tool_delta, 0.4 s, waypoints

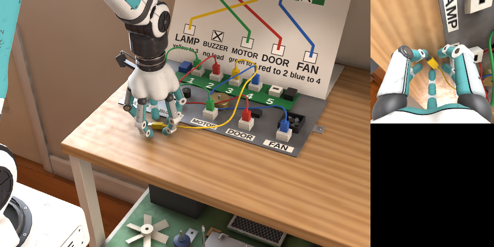R -92 747 948, 0 100 0, 99 0 -17, 43, tips 0 -28 147, 29 -9 146, 18 25 146, -18 24 146, -30 -10 145. Base. Camera 1583, -3 62 78, 100 4 0

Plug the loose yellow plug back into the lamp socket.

R502504479500500500502t500498500i501499501m500500501r499501500l500500501 B500500500
